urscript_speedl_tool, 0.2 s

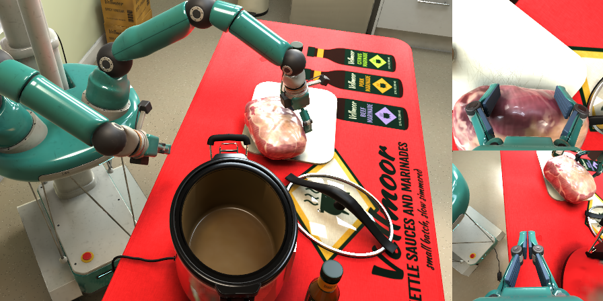R -139 827 834, 40 70 59, 91 -23 -33, 2. L 256 908 1053, 24 97 8, 34 -1 -94, 95. Camera 970, 2 70 71, 100 -3 0

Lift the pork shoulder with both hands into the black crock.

speedl(in_tool([-0.057, 0.068, 0.224, -0.61, 0.76, 0.87]), a=5) # right
rq_move(254) # right
speedl(in_tool([-0.136, 0.040, -0.027, 0.07, -0.18, -0.27]), a=5) # left
rq_move(4) # left
